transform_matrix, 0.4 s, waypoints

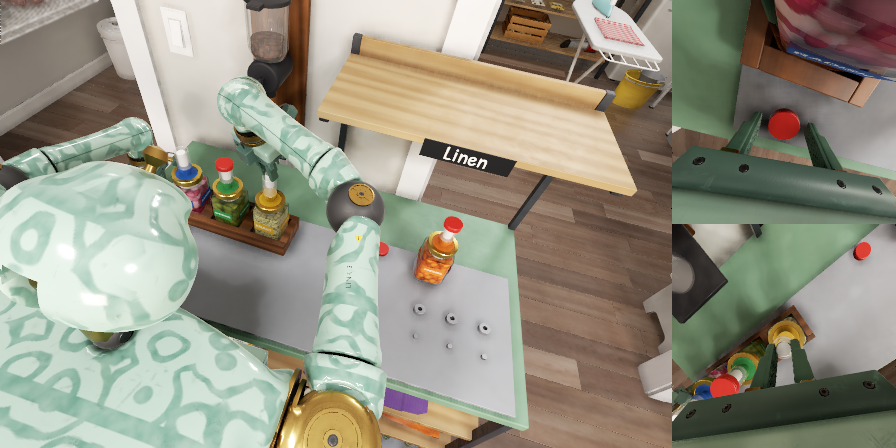R 583 37 239, 24 -11 -97, -43 -90 -1, 20. L 597 386 24, 1 0 -100, -100 -7 -1, 61. Base. Camera 0 -220 802, 65 9 -75, 26 -96 11
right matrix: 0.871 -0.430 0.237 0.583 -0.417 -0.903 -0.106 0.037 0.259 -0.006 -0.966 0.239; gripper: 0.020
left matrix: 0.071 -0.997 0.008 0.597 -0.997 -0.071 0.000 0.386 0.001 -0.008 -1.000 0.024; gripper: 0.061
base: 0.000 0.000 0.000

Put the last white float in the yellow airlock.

right matrix: 0.872 -0.427 0.239 0.581 -0.414 -0.904 -0.105 0.037 0.261 -0.007 -0.965 0.241; gripper: 0.000
left matrix: 0.067 -0.998 0.006 0.597 -0.998 -0.067 0.001 0.387 -0.001 -0.006 -1.000 0.025
